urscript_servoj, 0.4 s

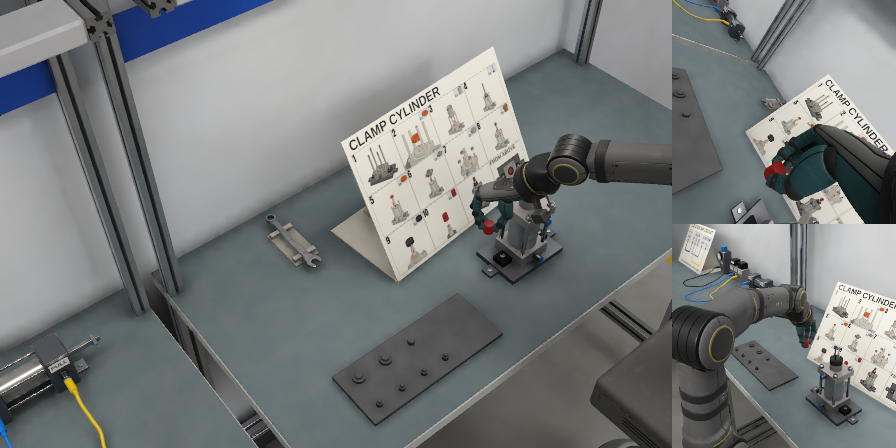R joints -27 -4 -1 110 -4 36 7, 446 201 173, 1 2 -100, 93 37 2, 10, tips 13 27 104, 19 51 106, 5 50 104. Torso joints 511. Base. Camera -191 990 1220, 56 -40 -72, -61 -79 -3
servoj([-0.4764, -0.0646, -0.0151, 1.9246, -0.0619, 0.6220, 0.1251])
rq_move(222)
set_thumb([0.013, 0.027, 0.104])
set_index([0.019, 0.051, 0.106])
set_middle([0.005, 0.050, 0.104])
set_torso([0.511])
set_base([0.000, 0.000, 0.0000])

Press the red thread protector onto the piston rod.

servoj([-0.3901, -0.1638, -0.1455, 1.8102, 0.0446, 0.8323, -0.0655])
rq_move(255)
set_thumb([0.017, 0.051, 0.095])
set_index([0.018, 0.036, 0.100])
set_middle([0.005, 0.041, 0.100])
